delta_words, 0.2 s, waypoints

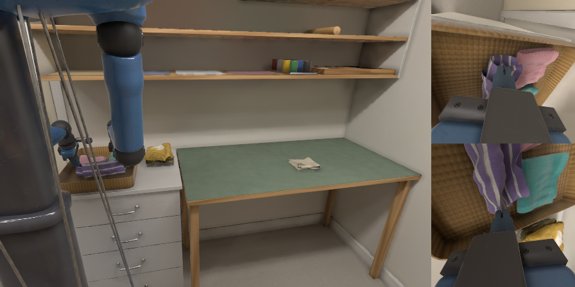R -470 536 1125, -14 92 36, -20 -38 90, 3. L -675 535 1081, -8 92 38, -20 -39 90, 2. Base. Camera 620, 1 36 93, 100 -2 0

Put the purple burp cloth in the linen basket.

R right 4 down 13 near 19 tipaway 1 open 3 L right 5 down 14 near 19 tipaway 1 close 2 B501500500
